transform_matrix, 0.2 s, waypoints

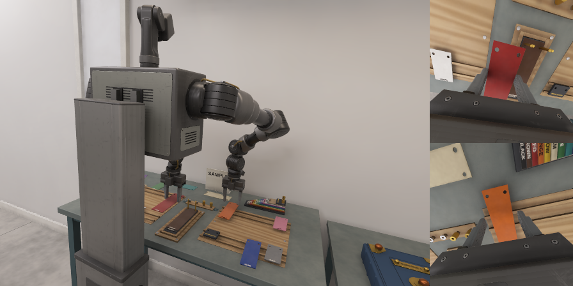R 469 -193 905, 0 0 -100, 6 -100 0, 68. L 248 25 952, 0 0 -100, 6 -100 0, 57. Base. Camera -576 -549 1437, 89 41 -21, 43 -90 7
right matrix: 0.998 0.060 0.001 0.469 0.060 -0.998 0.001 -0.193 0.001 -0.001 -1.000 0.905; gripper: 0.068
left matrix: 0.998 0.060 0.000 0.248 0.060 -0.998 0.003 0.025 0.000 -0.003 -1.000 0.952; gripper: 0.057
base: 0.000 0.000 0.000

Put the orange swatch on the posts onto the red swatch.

right matrix: 0.998 0.060 0.001 0.469 0.060 -0.998 0.000 -0.193 0.001 0.000 -1.000 0.905
left matrix: 0.998 0.060 0.000 0.264 0.060 -0.998 -0.002 -0.021 0.000 0.002 -1.000 0.951; gripper: 0.047
